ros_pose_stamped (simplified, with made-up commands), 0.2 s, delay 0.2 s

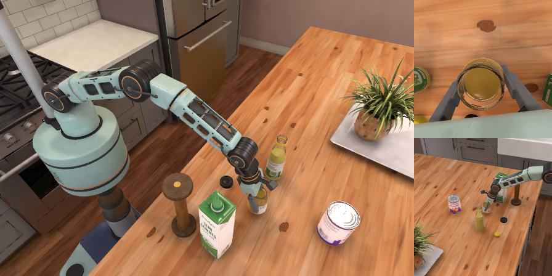R 235 -778 57, 9 -33 -94, -97 -26 0, 63. Camera -242 -965 858, 53 47 -71, 65 -76 -2
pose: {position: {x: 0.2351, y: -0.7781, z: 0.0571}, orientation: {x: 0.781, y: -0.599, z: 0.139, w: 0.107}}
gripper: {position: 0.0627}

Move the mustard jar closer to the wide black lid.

pose: {position: {x: 0.2254, y: -0.7458, z: 0.0388}, orientation: {x: 0.781, y: -0.599, z: 0.137, w: 0.106}}
gripper: {position: 0.0529}
